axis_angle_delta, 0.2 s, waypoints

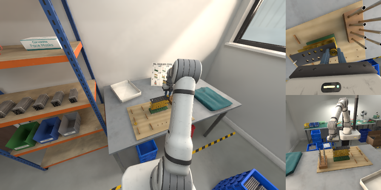R 610 -234 994, 0 0 -100, -9 -100 0, 24. Base. Camera 7 131 1559, 75 -17 -64, -22 -98 0

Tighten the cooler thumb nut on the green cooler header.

position: 0.0 0.0 0.0; rotation: 0.00 0.01 -1.00 0.9; gripper: 3.9
